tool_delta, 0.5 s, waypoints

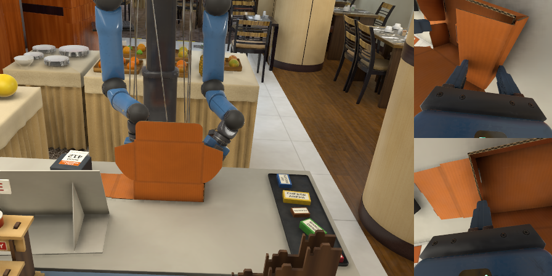R -209 784 1304, 0 100 -6, 100 0 2, 0. L 25 766 1302, -51 81 -29, 84 54 2, 63. Base. Camera 1643, 3 44 90, 100 -6 0

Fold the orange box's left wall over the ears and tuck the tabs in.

R503498511500502499501 L499503503501501499491 B500500500
